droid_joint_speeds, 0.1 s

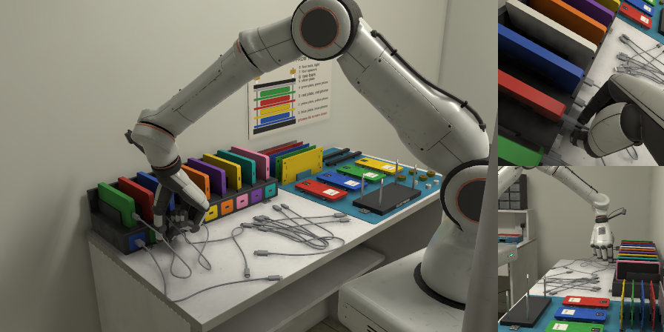R joints -33 41 86 -41 65 115, 645 307 36, 12 36 -92, 14 -93 -35, 0, tips 21 55 177, 23 81 178, 9 62 103, -14 58 92, -30 56 83. Torso joints 518. Base. Camera -317 684 572, 79 -51 -34, -55 -84 -2

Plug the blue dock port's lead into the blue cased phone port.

[-0.02, -0.06, 0.08, 0.00, -0.01, 0.02, 0.93, 0.002, -0.022, 0.000, -0.001, 0.019, 0.000, 0.000, 0.000, 0.000, 0.000, -0.010, 0.008, 0.000, 0.000, 0.000, 0.000, 0.000, 0.000, 0.00]
